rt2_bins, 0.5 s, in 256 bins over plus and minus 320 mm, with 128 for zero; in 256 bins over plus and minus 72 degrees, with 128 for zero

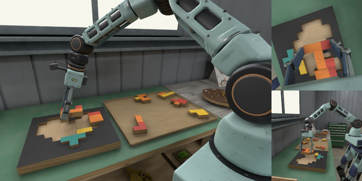R 623 208 105, 11 32 -94, 95 -32 0, 88. Camera -15 362 438, 70 -60 -37, -64 -77 3

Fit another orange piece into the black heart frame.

0 128 130 122 127 128 131 110
